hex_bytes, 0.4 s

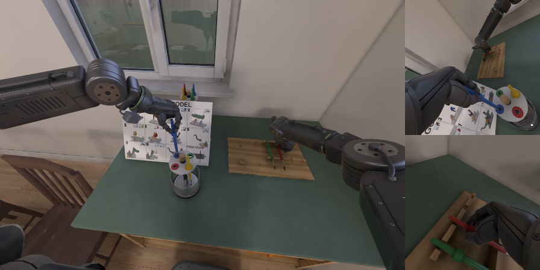R 390 558 491, -12 95 29, 98 16 -10, 12, tips 13 26 105, 19 52 106, 5 51 105, -8 34 51, -18 33 46. L -90 291 329, 7 100 3, -81 8 -57, 2, tips 14 -31 105, 20 -44 105, 5 -46 105, -9 -35 51, -18 -33 46. Base. Camera 1395, 0 69 72, 100 0 0

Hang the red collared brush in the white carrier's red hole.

800800800800800800FFF80080080080080080080080080080180C7EF8008008007F58148F9800800800FFF800800800800800800800800800800800800800800800800800800
